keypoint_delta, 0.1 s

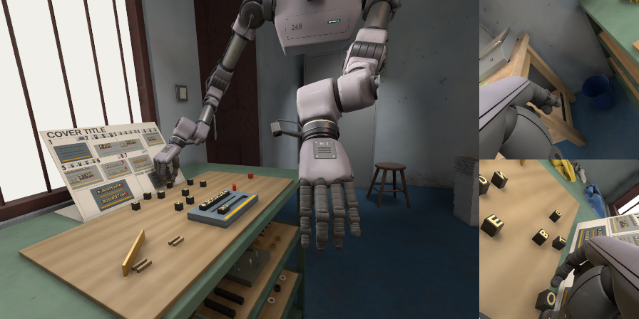R -291 247 849, -11 99 4, -52 -2 -86, 16, tips 15 24 124, 22 68 126, 5 43 74, -11 40 66, -27 38 59. L 111 187 351, 0 100 0, 24 0 97, 96, tips 15 12 123, 26 -105 124, 5 -106 125, -16 -106 122, -40 -102 103. Base. Camera 292, -1 21 98, 100 5 0

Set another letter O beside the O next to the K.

R500506500496501494503501506t500505500i499495500m500500500r500500500l500500500 L500500500 B500500500
